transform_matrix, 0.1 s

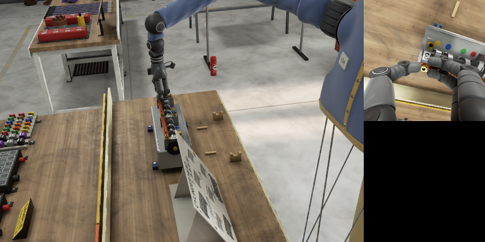R 732 -620 174, 0 0 -100, -18 98 0, 12, tips 0 -18 158, 15 16 160, -15 17 160. Base. Camera 873 1090 1081, -12 -84 -52, -98 17 -5
matrix: -0.983 -0.182 -0.002 0.732 -0.182 0.983 -0.004 -0.620 0.003 -0.004 -1.000 0.174; gripper: 0.012; thumb: 0.000 -0.018 0.158; index: 0.015 0.016 0.160; middle: -0.015 0.017 0.160
base: 0.000 0.000 0.000

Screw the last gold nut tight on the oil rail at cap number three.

matrix: -0.824 -0.566 -0.001 0.733 -0.566 0.824 -0.004 -0.625 0.003 -0.003 -1.000 0.174; middle: -0.015 0.017 0.161
